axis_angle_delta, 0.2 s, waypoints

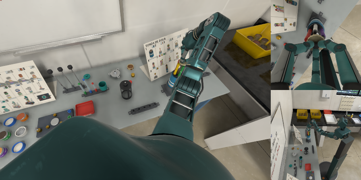R 645 183 1130, 1 0 -100, -51 -86 0, 12, tips 0 -14 152, 13 7 152, -12 7 152. Base. Head 43 57. Camera 81 47 1593, 40 37 -84, 68 -74 0

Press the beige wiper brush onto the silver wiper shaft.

position: 0.0 0.0 -0.1; rotation: 0.54 0.45 0.71 0.7; gripper: 0.1; thumb: 0.0 1.7 -0.9; index: -2.3 -1.4 -1.6; middle: 2.2 -1.2 -1.5
base: 0.0 0.0 0.0
